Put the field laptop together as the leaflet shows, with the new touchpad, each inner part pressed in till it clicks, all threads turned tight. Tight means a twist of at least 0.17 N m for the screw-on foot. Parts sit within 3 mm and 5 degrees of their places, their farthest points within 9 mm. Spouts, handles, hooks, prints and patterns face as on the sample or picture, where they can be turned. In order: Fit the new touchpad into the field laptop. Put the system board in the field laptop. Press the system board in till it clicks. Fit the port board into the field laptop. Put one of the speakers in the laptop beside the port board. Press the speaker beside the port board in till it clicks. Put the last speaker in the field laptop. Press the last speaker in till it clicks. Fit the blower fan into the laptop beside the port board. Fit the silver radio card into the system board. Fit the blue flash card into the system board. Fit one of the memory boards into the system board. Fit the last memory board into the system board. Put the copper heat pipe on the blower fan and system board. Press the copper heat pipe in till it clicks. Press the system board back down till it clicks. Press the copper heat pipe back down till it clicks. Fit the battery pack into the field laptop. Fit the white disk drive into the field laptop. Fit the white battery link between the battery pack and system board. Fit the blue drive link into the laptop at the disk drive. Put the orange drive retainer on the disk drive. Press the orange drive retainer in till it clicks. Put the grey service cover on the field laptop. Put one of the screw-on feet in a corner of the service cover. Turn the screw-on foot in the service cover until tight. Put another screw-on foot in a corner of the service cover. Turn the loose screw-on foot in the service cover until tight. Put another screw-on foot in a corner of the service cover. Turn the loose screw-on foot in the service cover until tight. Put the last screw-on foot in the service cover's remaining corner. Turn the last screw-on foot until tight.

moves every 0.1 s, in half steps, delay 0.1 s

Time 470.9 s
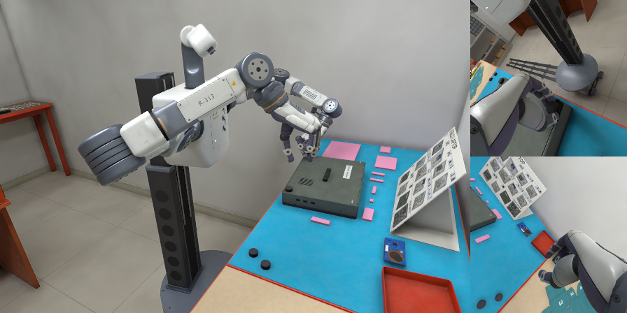C525 R536576405500600500599500487015t515525625i515568625m506543574r490541566l478539560e441559380 L578642556500600499594500534019t516472624i524438625m505439625r490457556l478458550e555571620

L501500502500550500500t498478493
L501500502500550500500e521490467
L502500499500550500500
L502500499500552500500
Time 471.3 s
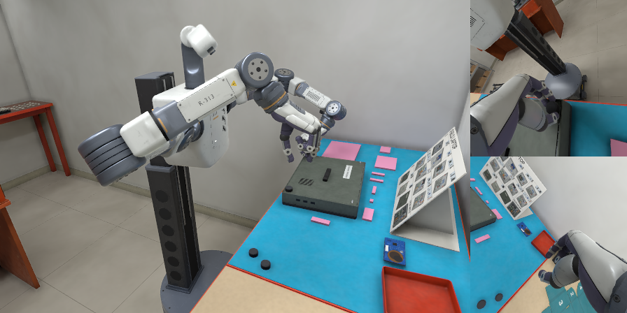C525 R536576405500600500599500487015t515525625i515568625m506543574r490541566l478539560e441559380 L578642556500600499600500502019t517472624i524437625m505439625r490457556l478458550e559570614

L500500500500488500500
Lt495478493
hold
hold
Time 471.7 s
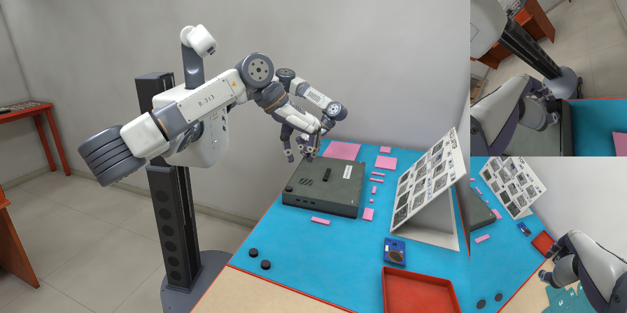C525 R536576405500600500599500487015t515525625i515568625m506543574r490541566l478539560e441559380 L578642556500600499600500503019t515472624i524438625m505439625r490457556l478458550e558571615

hold
L500500500500506500500t497477492m501512494
L500500500500514500500t497476491i498513495m500513494
L500500500500522500500
